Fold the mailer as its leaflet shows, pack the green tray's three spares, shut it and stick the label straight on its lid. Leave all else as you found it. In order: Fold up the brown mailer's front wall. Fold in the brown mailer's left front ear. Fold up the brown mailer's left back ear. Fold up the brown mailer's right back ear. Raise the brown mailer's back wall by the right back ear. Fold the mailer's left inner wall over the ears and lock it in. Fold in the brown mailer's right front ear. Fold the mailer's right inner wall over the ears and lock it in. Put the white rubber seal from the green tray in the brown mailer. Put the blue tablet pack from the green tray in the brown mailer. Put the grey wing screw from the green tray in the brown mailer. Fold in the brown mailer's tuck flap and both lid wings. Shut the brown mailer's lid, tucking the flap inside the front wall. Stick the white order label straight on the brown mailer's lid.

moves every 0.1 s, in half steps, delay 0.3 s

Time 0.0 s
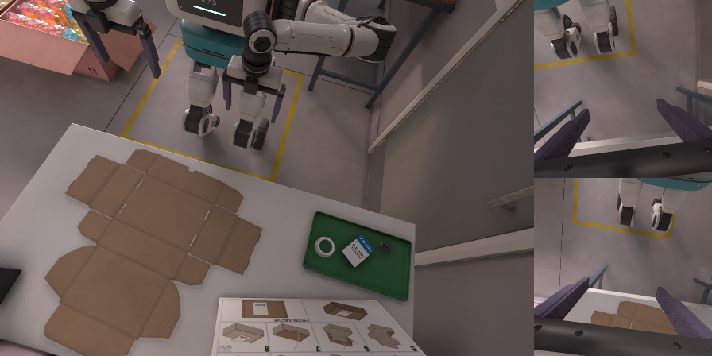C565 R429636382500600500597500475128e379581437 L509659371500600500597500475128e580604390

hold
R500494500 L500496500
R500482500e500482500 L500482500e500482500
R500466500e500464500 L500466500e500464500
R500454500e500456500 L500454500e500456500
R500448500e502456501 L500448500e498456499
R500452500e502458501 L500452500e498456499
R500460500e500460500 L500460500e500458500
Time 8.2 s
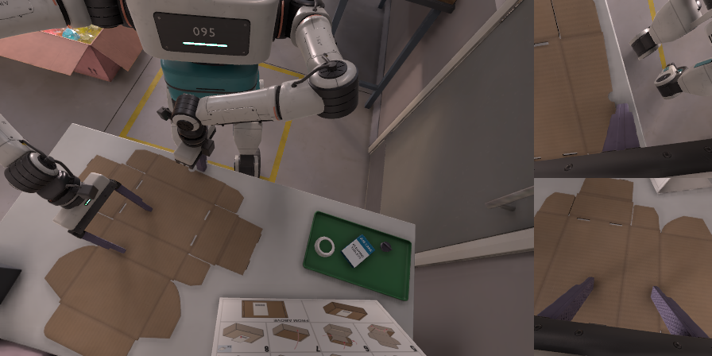C565 R436683287547586480461500408110e358596352 L474685335500600500538500592000e543589332

L494502484
L494500484
L494496484
L494490484
L494484484e500482504
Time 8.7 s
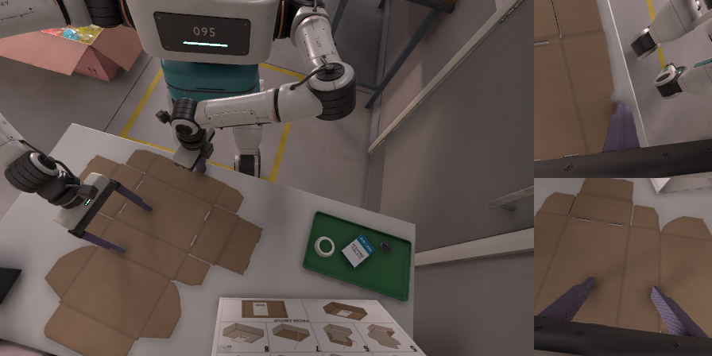C565 R436683287547586480461500408110e358596352 L473685334501600501538499592000e542589332

L493480483
L493476483
L492472480
L489470477
L487468472
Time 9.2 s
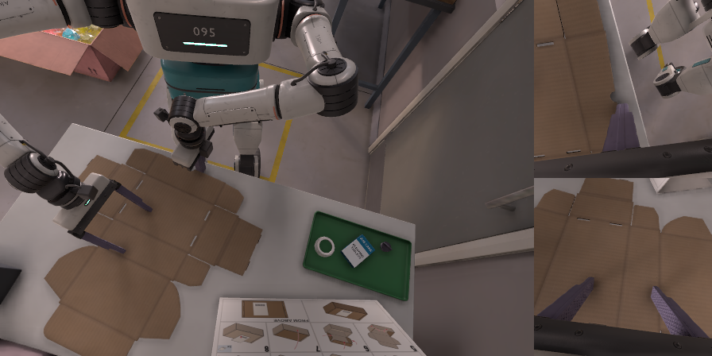C565 R436683287547586480461500408110e358596352 L473681334501600501538498592000e543586333

L486468469498500504500
L485472466499500511500
L484478464502500519500
L483486461505500522500
L482492458506500525500
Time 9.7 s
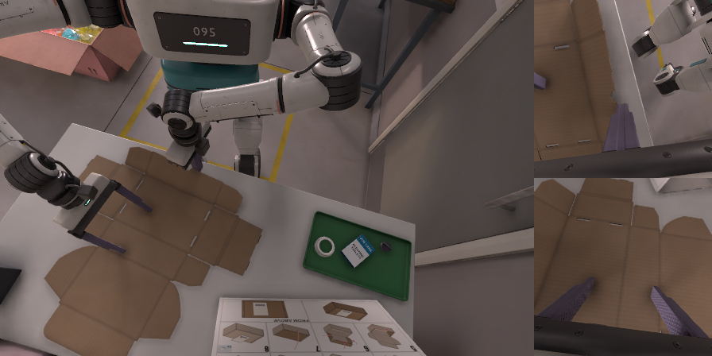C565 R436683287547586480461500408110e358596352 L472672330499600502539498592000e544584334

L480498455508500529500
L478504449509500531500
L480504446513500533500
L480504444513498533500
L480512444507498521500
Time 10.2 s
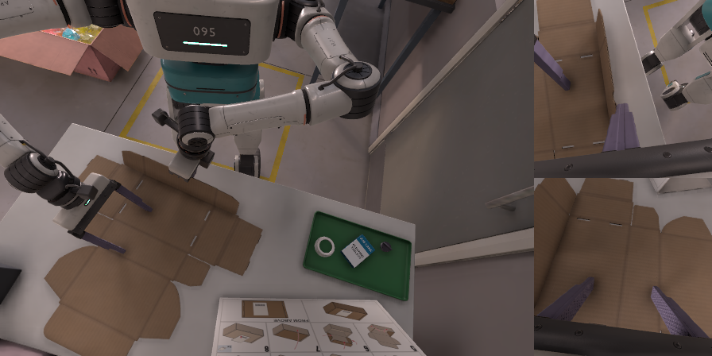C565 R436683287547586480461500408110e358596352 L467668321473596512539499592000e555592334

L483518447
L484524455
L487526463
L490526471
L493524477
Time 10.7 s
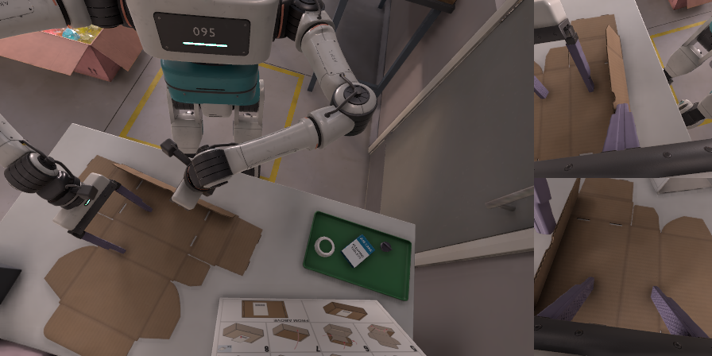C565 R436683287547586480461500408110e358596352 L463671310461591517539499592000e555602332

L494524480
L496526480
L496530480
L496532480
L495534482
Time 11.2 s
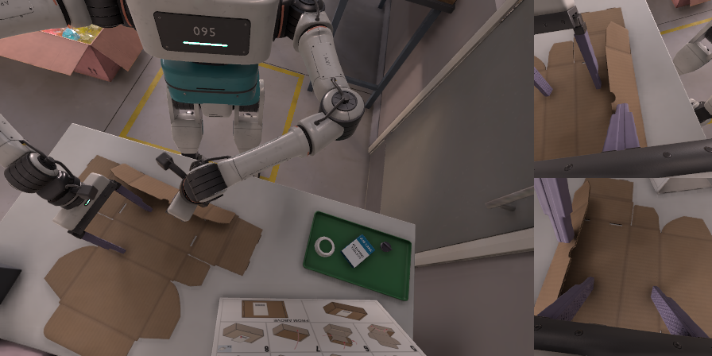C565 R436682287547586480461500408110e358596352 L461674306461591517539499592000e551605331

L495538482
L497540483
L497542483
L497544483
L496544485
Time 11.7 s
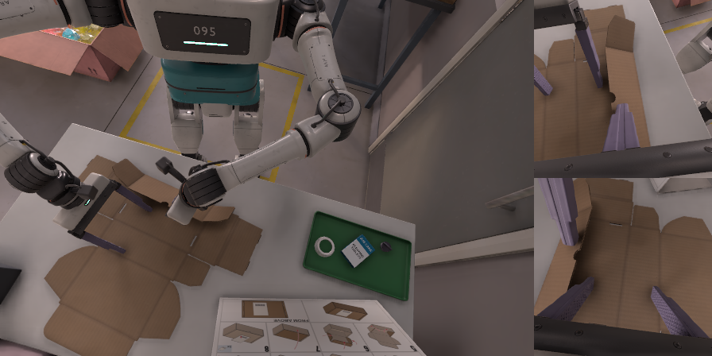C565 R436682287547586480461500408110e358597352 L461676305461590517539499592000e550606331

L498542486
L498534490500500500500
hold
hold
hold
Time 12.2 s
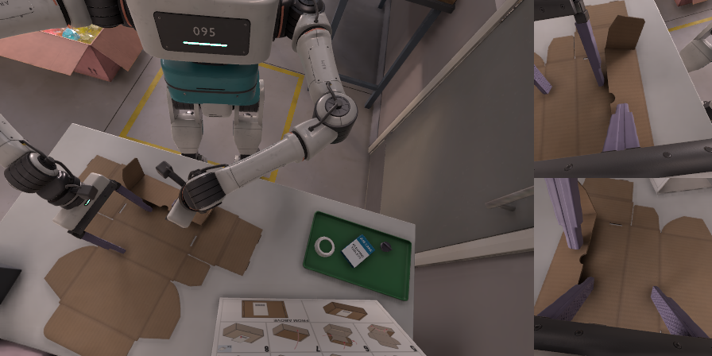C565 R436682287547586480461500408110e358597352 L460679304461590517539500592000e550608331

hold
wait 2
L501526494501500498510
L504512502
L508494511
L515472529499500497500e524462505
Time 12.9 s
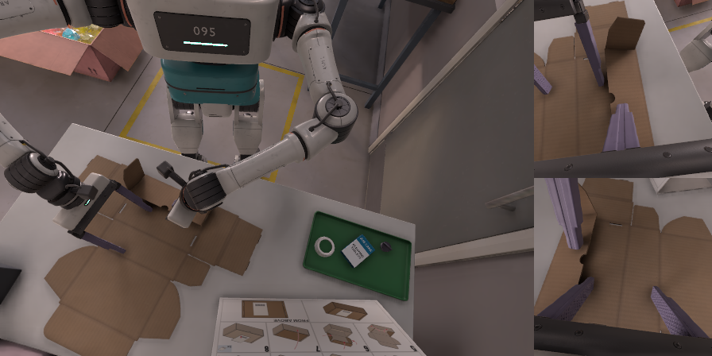C565 R436682287547586480461500408110e358597352 L460679304461590517539500592000e550608331

L519454538498498495500e531450509
L528464553495500487500
L532482558493500481500
L543508549
L553526532
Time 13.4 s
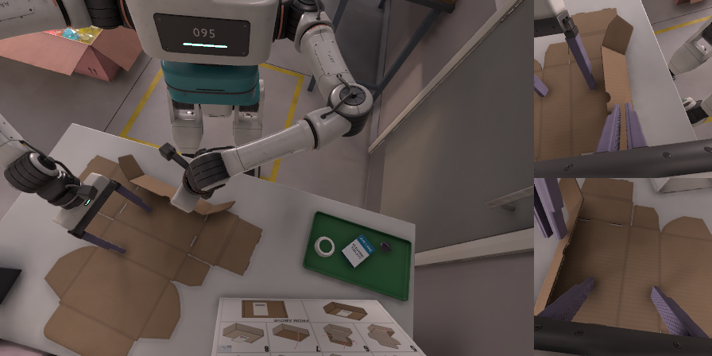C565 R436683287547586480461500408110e358596352 L465670313465593514539501592010e557598333

L549530517504502502500
L536526508505502504500
L519516502
hold
L500504496
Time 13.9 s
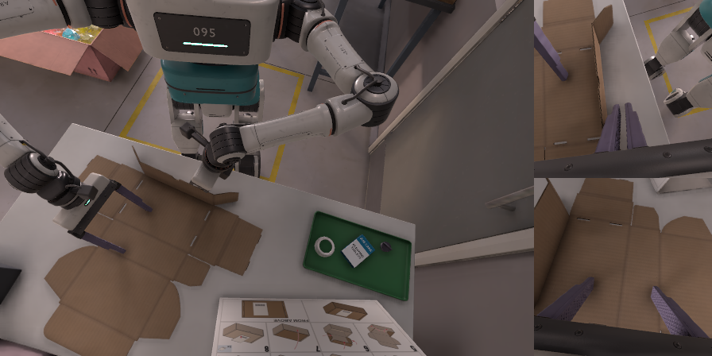C565 R436683287547586480461500408110e358596352 L477674322468594513539501592010e568597337

hold
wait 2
L499504497
L499506497
hold
hold
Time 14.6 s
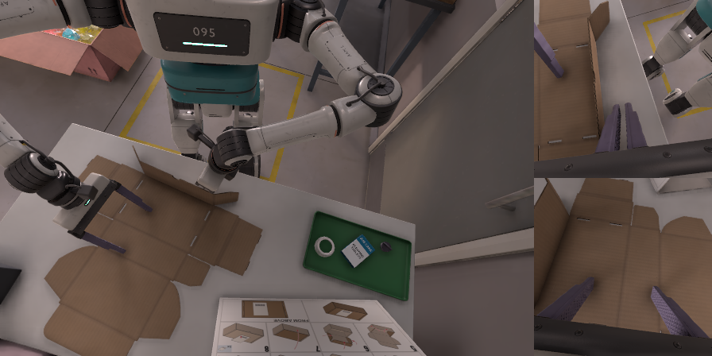C565 R436683287547586480461500408110e358596352 L478675323468594513539500592010e569598337

hold
L515506487503500504500
L532510480504500506500
L550514471506500512500
L562516463508500515500
L568518460507500517500e553530532
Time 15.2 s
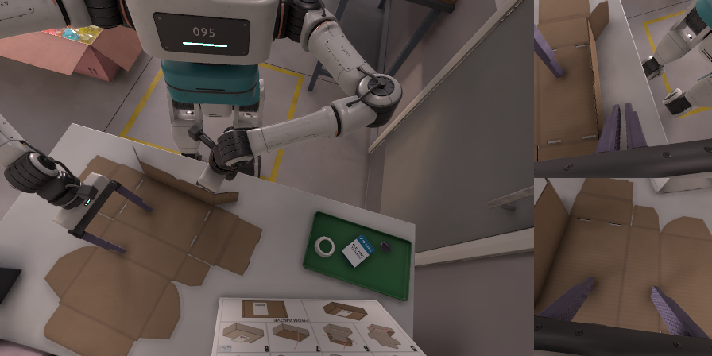C565 R436683287547586480461500408110e358596352 L480676321467593514539500592010e572600339

L565518458506500516520
L544512455505500509500
L521506452504500502540
L498504459
L482504464500500500521
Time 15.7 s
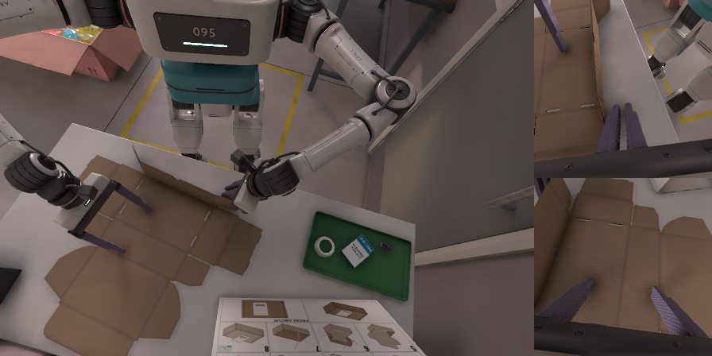C565 R436683287547586480461500408110e358596352 L497679312454587519539501592010e584608346

L467504473
L457504479
L450504489
L446504496501498498495
L446502507
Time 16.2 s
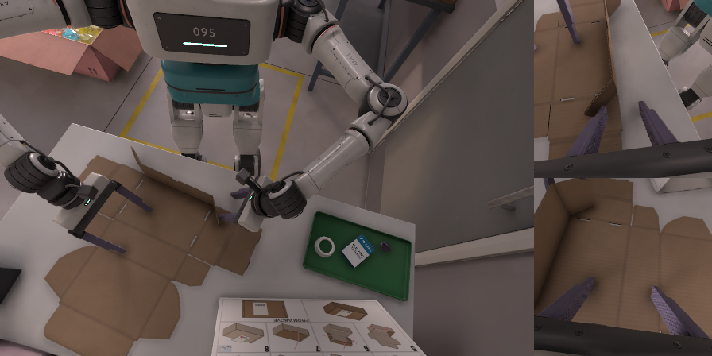C565 R436683287547586480461500408110e358596352 L493679304454586520539500592060e576609340

L450502516500500500479
L460504518
L470504517500500500469e487494494
L478504514e493492497
L483504512e496494498
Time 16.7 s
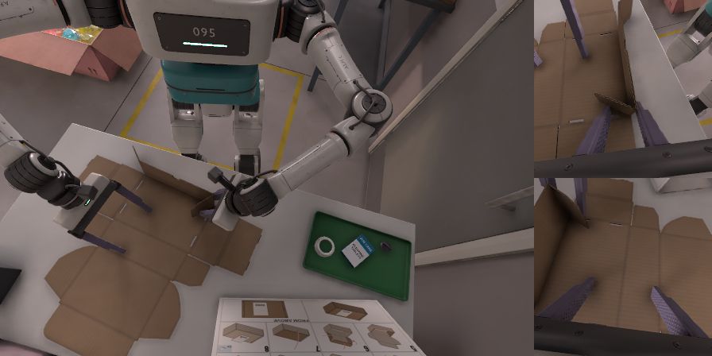C565 R436683287547586480461500408110e358596352 L479679306454587519539500592040e569609337

L485502504
hold
L488502501500502504497
hold
L488502501503502504500
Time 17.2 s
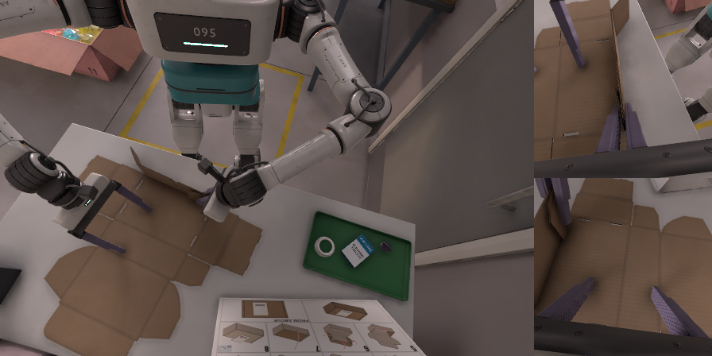C565 R436683287547586480461500408110e358596352 L476680309455587519538500592009e568607336

L487502498503502504540
L484502488503502504540
L483500476501502503540
L505488462498502504540
L532472453497500505540
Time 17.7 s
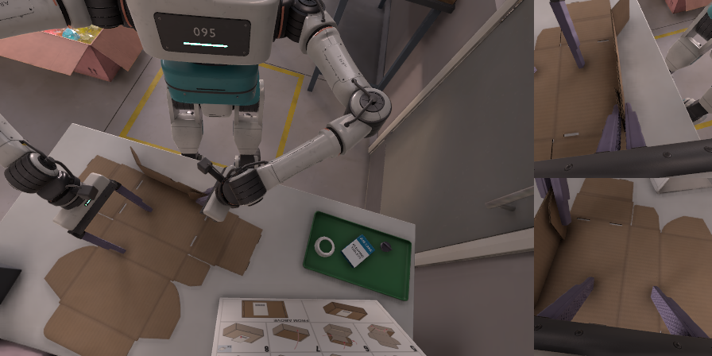C565 R436683287547586480461500408110e358596352 L476680309455587519538499592008e567607336

L567470457498500504539
L578470458499496502460
L548480446504474497460
L515490432504450491460
L497496428505440489500
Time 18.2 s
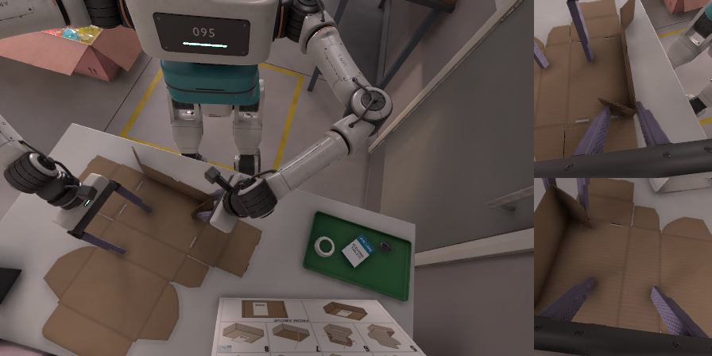C565 R436682286547586480461500408110e358596352 L485674300454587519538500592048e572606338

L497496428505438489460e479470492
L500496427503436488467e475462492
L500496427503438488500
L498502430505438489500
L498510435503438488500
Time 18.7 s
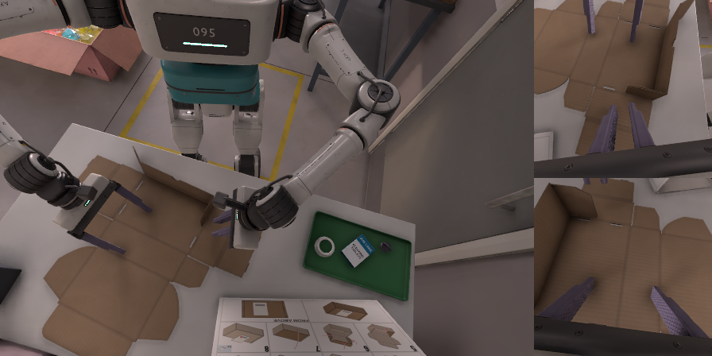C565 R436682286547586480461500408110e358596352 L489670283457590500490495599014e568599337

L496518440503438488500
L496530445505436489500
L494540448503436488500
L490546455503440490500
L491540464502452492500
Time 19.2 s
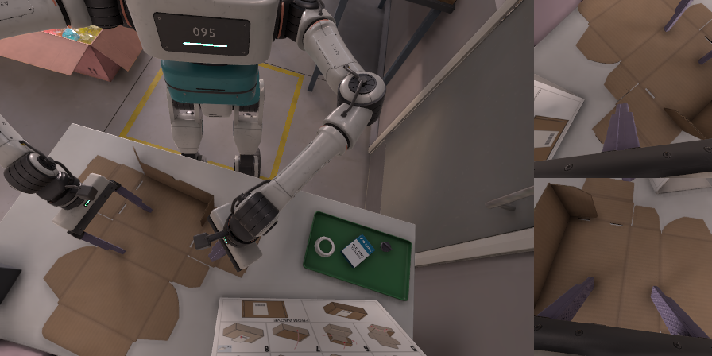C565 R436682286547586480461500408110e358596352 L489671266472595483435495576000e553595333

L494532475503464495500
L498518486502480496500
hold
hold
L500506496
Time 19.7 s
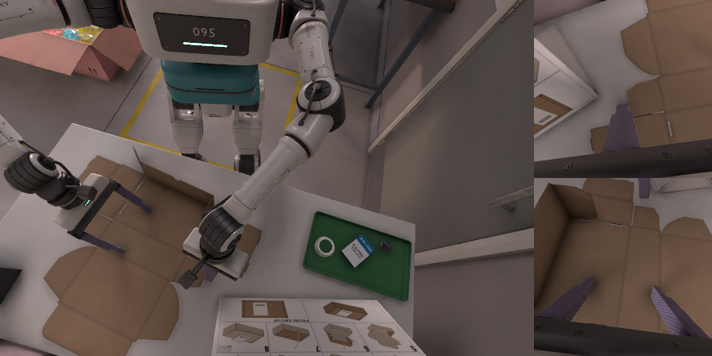C565 R436682286547586480461500408110e358596352 L487680257489597476408499540000e538598330

hold
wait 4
L502506496
hold
hold
L499506497
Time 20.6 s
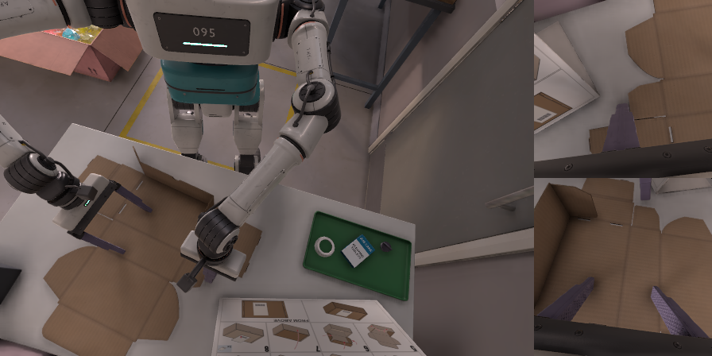C565 R436682286547586480461500408110e358596352 L487680257490597476408500539000e538598330

hold
L498510495
L495516491500502500500
L493520492
L494522495
L492518498
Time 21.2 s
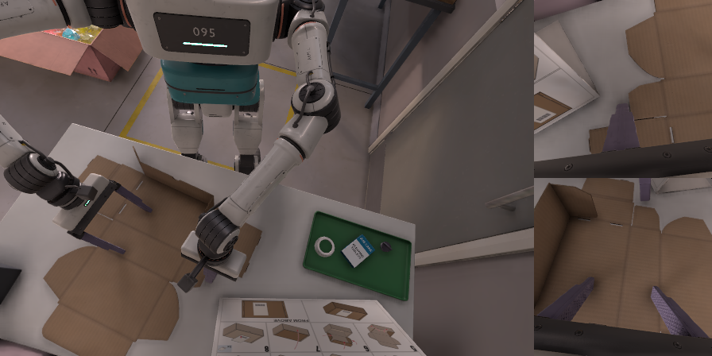C565 R436682286547586480461500408110e358596352 L487682256490597476408500539000e537600330

L488510501
L485508504
L485508504
L483506503
L483502503
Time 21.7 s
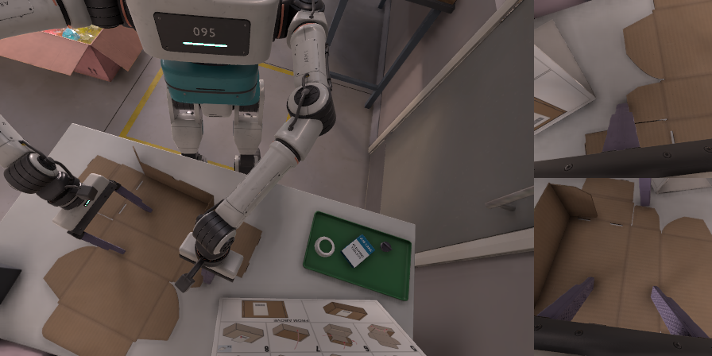C565 R436683286547586480461500408110e358596352 L486684256491596475408501539000e536601330

L483498503
L483494503503502504500
L482490505
L480486504
L480482506
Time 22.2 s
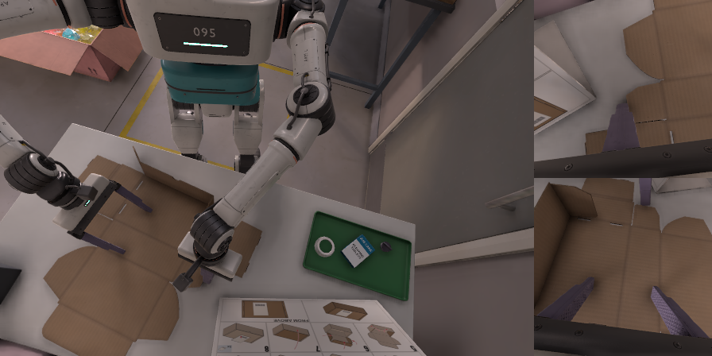C565 R436683286547586480461500408110e358596352 L485683256492596475408502539000e535600330

L477478507
L474478508
L471478510
L469482509
L466488510
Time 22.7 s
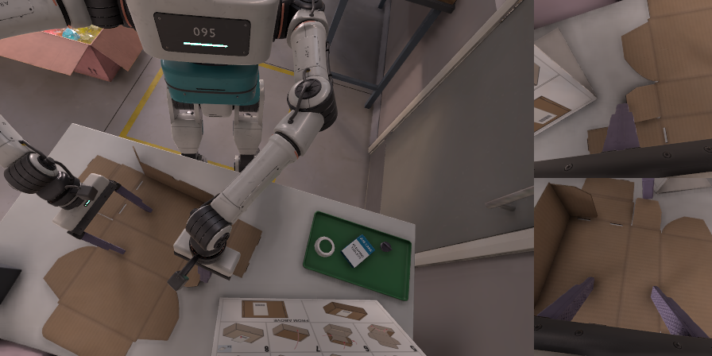C565 R436683286547586480461500408110e358596352 L484676257491596475408502539000e535596331

L465496512
L463502511
L460510514
L466506510
L465502512
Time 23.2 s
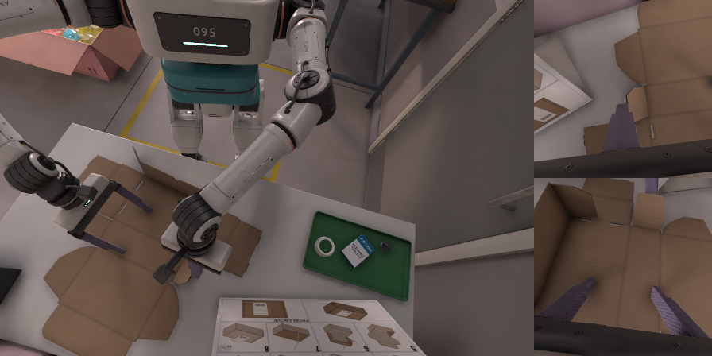C565 R436683286547586480461500408110e358596352 L477671260490596476408501540000e532593331

L460504514
L452510517
L452520517
L455532514
L463544513
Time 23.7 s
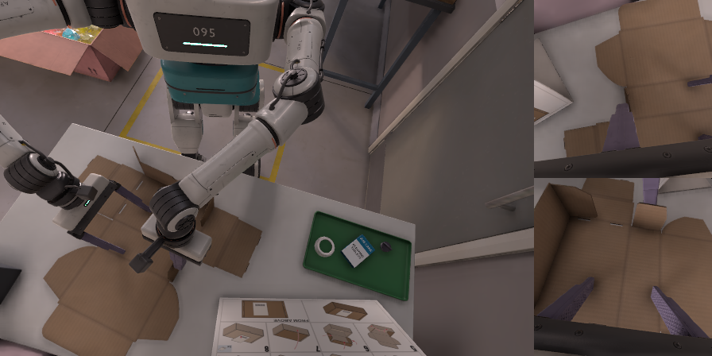C565 R436682286547586480461500408110e358596352 L466672265490597476408500540000e526594332

L471550508
L483552503
L492540498
L496524498
hold
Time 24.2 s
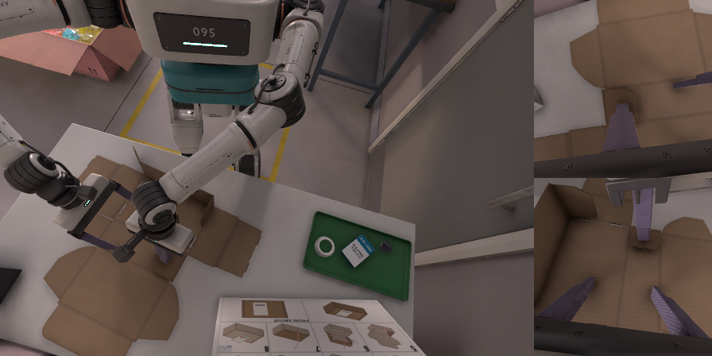C565 R436682286547586480461500408110e358596352 L458682269490597476408500540000e519600333

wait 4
L497520496
L500502496
R499540506503498504460 L504476495502502501540e506474501
R499520506503500504460 L510442494499506502540
R495496506503506504460 L514426498499512502540
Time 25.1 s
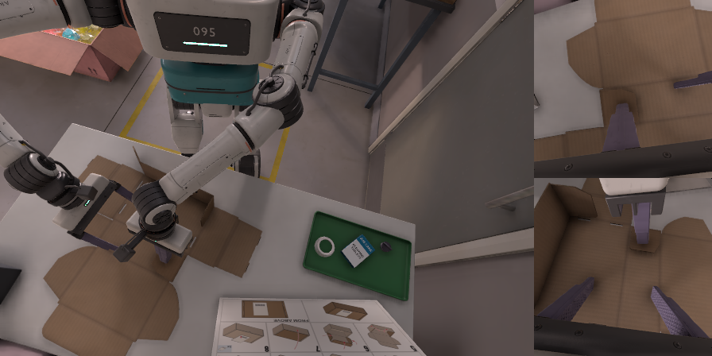C565 R436682286547586480461500408110e358597352 L458682269490597476408500540000e519600333

R480476510506524505500e486486520 L508448515499532506540
R462458510509546504460e474488536 L503478530497552510540
R447462512511560505460e471492542 L502498537495560511539
R440472513512568503460e477492538 L501506540495564511500
R438476512512570503460e479500534 L499506544497566510500
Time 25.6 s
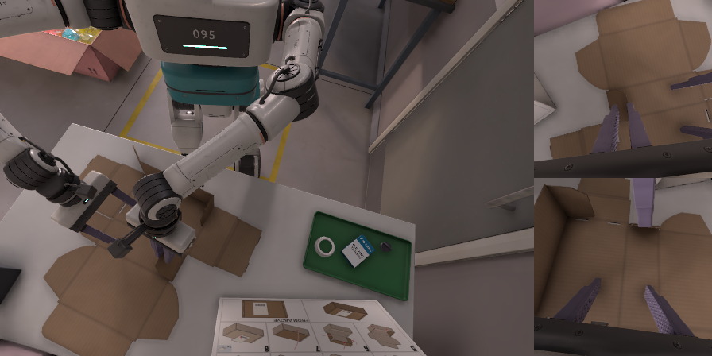C565 R432679288542588476449501414070e355594357 L460669270482596478417498556038e531590332

R439476515513570506460e482502527 L501506545497566510500
R439480517513572506460e492494516 L503506544497566512500
R438484514513572504466e497488510 L503506544497566512500
R438498512513570504500e503490499 L502506546497566512500
R439512511513570506500e508492488 L504506546497566512500
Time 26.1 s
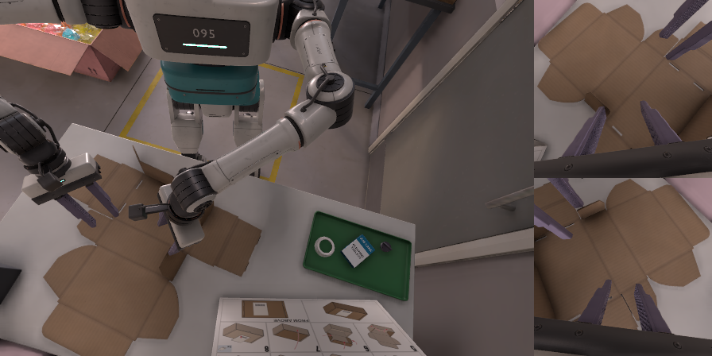C565 R416671292519592466408505462030e349594366 L460669282462592491466495594066e547596331

R440524509513568506500e510494483 L505508545497564512500
R446534507511562505500 L507518541497558510500
R465544503507540503500 L505548531497538505500
R488548503504516502500e501524489 L504574520499520502500
R497532501 L502568510
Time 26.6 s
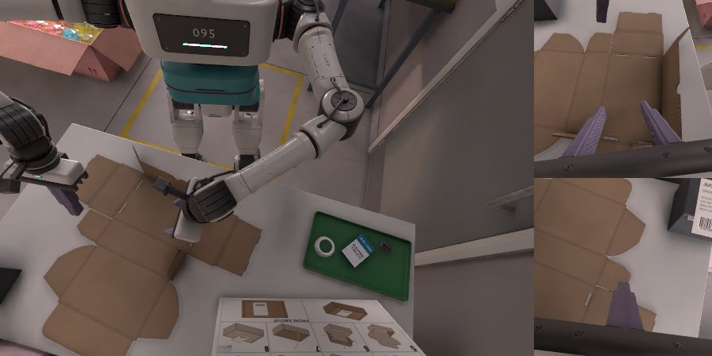C565 R399673295494596473404502528000e351592364 L461671294454587514527499596066e551605331

L501548503
L502532501
L502538501
L502540501
hold
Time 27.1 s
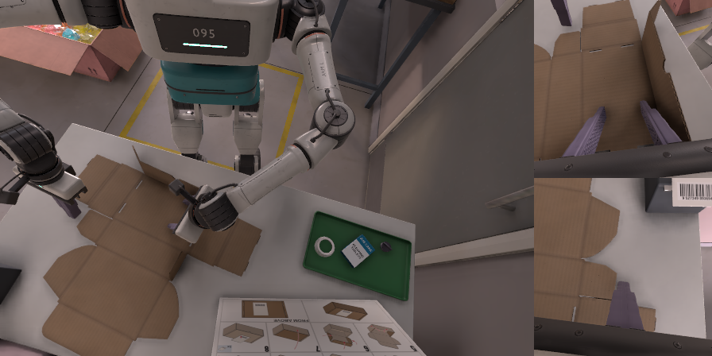C565 R396680296489597476408500540000e351595362 L462683298454586520540500592066e550613331

L502540501499500497500
hold
hold
hold
hold
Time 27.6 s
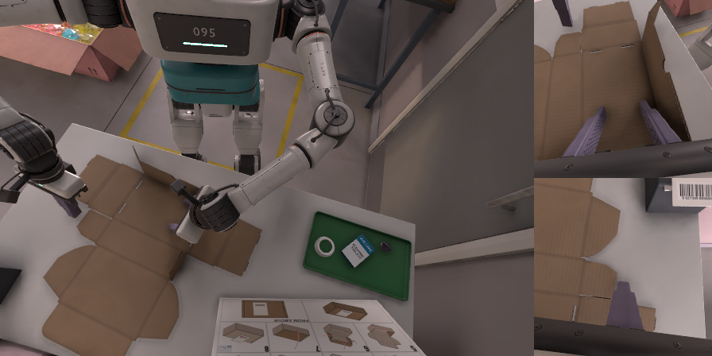C565 R396680296489597476408500540000e351595362 L462683298453586521540500592066e550613331

hold
R498504495
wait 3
R501512498
R503520499
R504524497
R504522495
